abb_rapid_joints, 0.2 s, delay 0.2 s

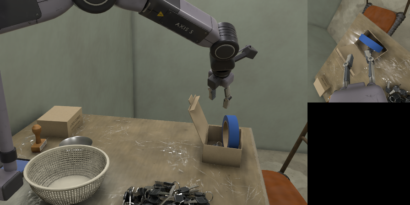R joints 59 69 49 39 49 133, 422 -529 176, 57 -2 -82, -48 -82 -31, 33. Camera -337 -509 437, 92 19 -35, 20 -98 0
MoveAbsJ [59.5,68.8,48.7,39.0,49.1,132.9], vmax, fine, tool0;
g_MoveTo 32.8;

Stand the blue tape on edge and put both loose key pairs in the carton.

MoveAbsJ [60.5,64.2,51.5,38.1,51.2,133.5], vmax, fine, tool0;
g_MoveTo 59.7;
